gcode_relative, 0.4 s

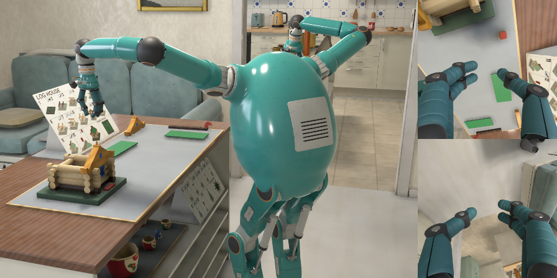R 402 -394 286, 28 -11 -95, 83 52 19, 34, tips 0 -26 145, 12 25 147, -12 25 147. L 253 664 230, -2 0 -100, 91 41 -2, 31, tips 0 24 146, 12 -23 146, -12 -24 147. Base. Camera -1459 1141 669, 83 -47 -30, -50 -87 -1

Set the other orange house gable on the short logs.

T1 G91 G1 X0.0 Y0.0 Z0.0 A0.0 B0.0 C0.0 S34.2
T2 G91 G1 X0.0 Y0.0 Z0.0 A0.0 B0.0 C0.0 S31.2
M100 (base) 7.0 -7.4 -13.6
